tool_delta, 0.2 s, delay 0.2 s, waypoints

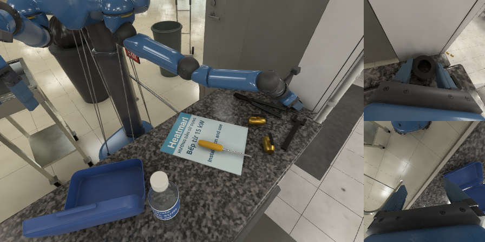R -436 271 338, 0 100 0, 100 0 -6, 94. L 452 489 572, 75 62 23, 30 0 -95, 59. Camera 1538, -2 72 70, 100 3 0

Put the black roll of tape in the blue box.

R500500500 L508500484499500501490
